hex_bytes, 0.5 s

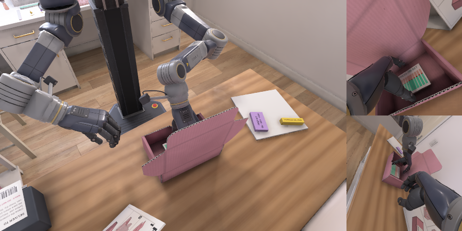R -180 486 310, 21 97 -14, 96 -18 20, 26, tips 15 26 124, 22 67 125, 5 67 125, -13 68 121, -28 70 109. L 43 582 361, 0 100 0, -46 0 89, 96, tips 15 10 124, 24 -103 125, 7 -105 125, -9 -40 66, -21 -39 60. Base. Camera 639, 2 77 63, 100 -2 0

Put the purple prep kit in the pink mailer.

800800800800800800BBB8008008008008008008008008008008008008008008008049264D6800800800007800800800800800800800800800800800800800800800800800800
